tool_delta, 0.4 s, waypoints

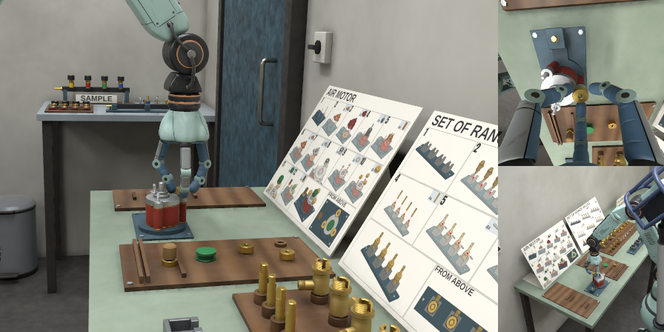R -114 288 1089, 0 100 0, 95 0 -33, 29, tips 0 -22 147, 20 11 147, -20 11 147. Base. Camera 364, 1 22 98, 100 -4 0

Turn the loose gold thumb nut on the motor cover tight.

R500500500500500500478t500508497i491496497m510494496 B499501500
